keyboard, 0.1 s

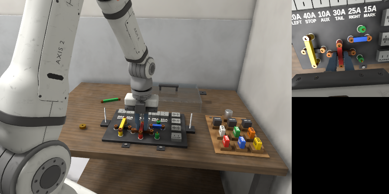R -11 418 631, 0 100 0, 99 0 -12, 17. Base. Camera 458, 0 43 90, 100 -1 0

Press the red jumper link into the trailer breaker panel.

> r2 z9
